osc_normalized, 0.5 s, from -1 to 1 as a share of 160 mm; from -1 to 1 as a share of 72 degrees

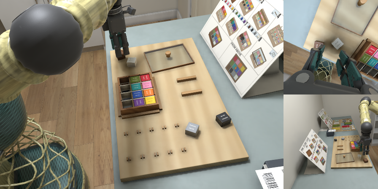R 620 -23 103, 0 0 -100, 1 -100 0, 47. Camera 499 -866 691, 15 69 -71, 95 -30 -10

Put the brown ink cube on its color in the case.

[0.011, 0.268, -0.132, -0.001, -0.003, 0.041, 0.17]
